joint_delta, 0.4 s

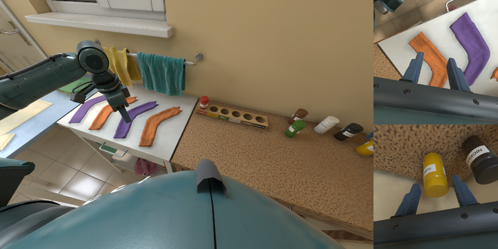R joints 69 74 -75 58 -109 65 -130, 467 -704 858, 21 -35 -91, 88 47 2, 58. L joints 71 64 -63 117 87 -102 5, 400 287 934, 1 0 -100, 71 70 0, 43. Torso joints 348. Base. Camera 106 11 1271, 64 9 -76, 14 -99 0

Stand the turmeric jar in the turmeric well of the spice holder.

R488483498467506480487500 B500500500
